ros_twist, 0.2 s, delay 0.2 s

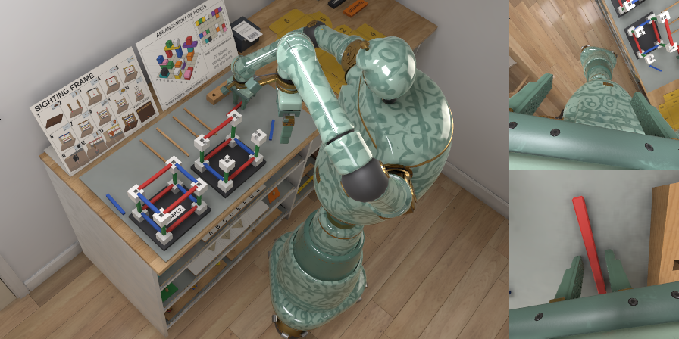R 369 -478 26, 1 0 -100, 75 -66 0, 31. L 326 123 674, 0 0 -100, 0 -100 0, 110. Base. Camera 508 889 1612, -10 -55 -83, -100 5 9

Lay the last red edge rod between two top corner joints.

right_twist: {linear: {x: 0.000, y: 0.000, z: 0.000}, angular: {x: 0.00, y: 0.00, z: 0.00}}
right_gripper: {position: 0.000}
left_twist: {linear: {x: 0.000, y: 0.000, z: 0.000}, angular: {x: 0.00, y: 0.00, z: 0.00}}
left_gripper: {position: 0.110}
cmd_vel: {linear: {x: 0.000, y: 0.000}, angular: {z: 0.00}}
